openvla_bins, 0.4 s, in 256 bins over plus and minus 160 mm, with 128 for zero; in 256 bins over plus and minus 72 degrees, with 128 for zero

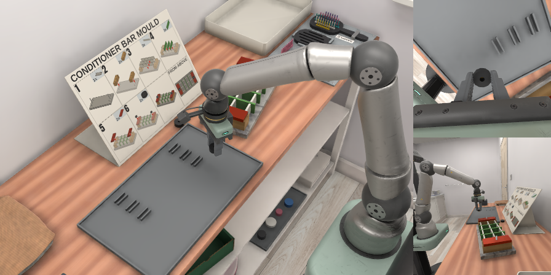R 22 26 1307, 0 69 73, -44 -65 62, 29. Camera 1062, 0 -69 -72

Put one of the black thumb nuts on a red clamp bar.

154 57 159 128 106 105 0
